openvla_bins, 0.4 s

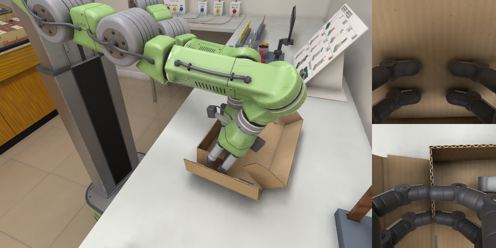R 82 92 562, -31 61 73, 50 -55 67, 0, tips 19 -8 129, 18 3 126, -18 6 133, -18 -7 133. L 147 64 672, 5 79 61, -54 53 -65, 29, tips 18 23 128, 18 -23 128, -18 -22 127, -18 22 127. Base. Camera 1319, -3 -78 -62

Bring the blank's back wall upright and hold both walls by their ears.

127 131 131 128 128 128 0 128 128 128 128 128 128 128 128 128 128 128 128 128 113 115 128 128 128 24 128 118 125 128 141 123 128 140 124 128 115 124 128 128 128
